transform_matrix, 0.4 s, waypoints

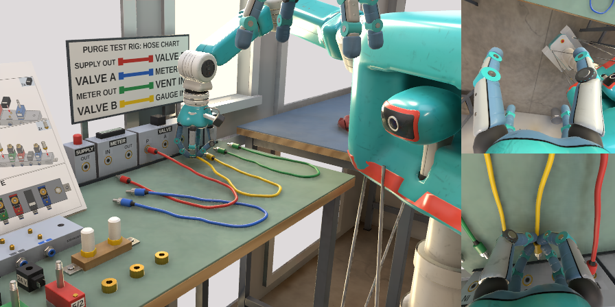R 352 -488 28, 2 -2 -100, 92 -38 2, 11, tips 0 -11 120, 6 0 117, 0 14 121, -16 0 121. L 392 148 357, 0 0 -100, 0 -100 0, 126, tips 0 73 123, 73 0 123, 0 -73 123, -73 0 123. Base. Camera 624 591 392, -31 -90 -31, -95 31 3
right matrix: 0.382 0.924 0.018 0.352 0.924 -0.382 -0.020 -0.488 -0.011 0.025 -1.000 0.028; gripper: 0.011; thumb: 0.000 -0.011 0.120; index: 0.006 0.000 0.117; middle: 0.000 0.014 0.121; ring: -0.016 0.000 0.121
left matrix: 1.000 0.000 -0.002 0.392 0.000 -1.000 0.000 0.148 -0.002 0.000 -1.000 0.357; gripper: 0.126; thumb: 0.000 0.073 0.123; index: 0.073 0.000 0.123; middle: 0.000 -0.073 0.123; ring: -0.073 0.000 0.123
base: 0.000 0.000 0.000

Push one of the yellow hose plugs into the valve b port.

right matrix: 0.224 0.974 0.046 0.335 0.973 -0.220 -0.067 -0.525 -0.055 0.060 -0.997 0.045; gripper: 0.000; thumb: 0.000 0.003 0.111; index: -0.011 0.000 0.106; middle: 0.000 -0.012 0.103; ring: 0.012 0.000 0.103
left matrix: 1.000 0.000 -0.001 0.392 0.000 -1.000 -0.001 0.148 -0.001 0.001 -1.000 0.357
